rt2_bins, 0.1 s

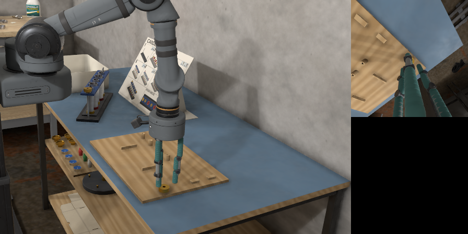R 353 -280 55, 0 0 -100, -3 -100 0, 45. Base. Camera -216 -1268 693, 48 80 -37, 87 -50 5

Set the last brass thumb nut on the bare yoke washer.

0 128 128 123 128 128 128 166 128 128 128
